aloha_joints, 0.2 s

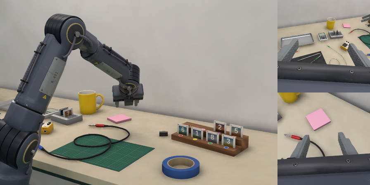R joints 4 26 -30 92 61 38 82, 595 -374 909, 72 27 -64, 36 -93 1, 62. L joints 29 -9 -5 104 58 70 78, 428 300 1115, 70 -64 -31, -68 -73 -2, 110. Torso joints 395. Base. Camera -834 -781 1334, 94 23 -25, 23 -97 -3
[0.505, -0.163, -0.083, 1.817, 1.015, 1.215, 1.365, 1.00, 0.071, 0.446, -0.522, 1.597, 1.071, 0.671, 1.430, 0.57, 0.395, 0.000, 0.000, 0.000]

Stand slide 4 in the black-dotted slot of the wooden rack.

[0.505, -0.163, -0.084, 1.816, 1.015, 1.215, 1.364, 1.00, 0.021, 0.481, -0.477, 1.588, 1.045, 0.687, 1.419, 0.57, 0.395, 0.000, 0.000, 0.000]
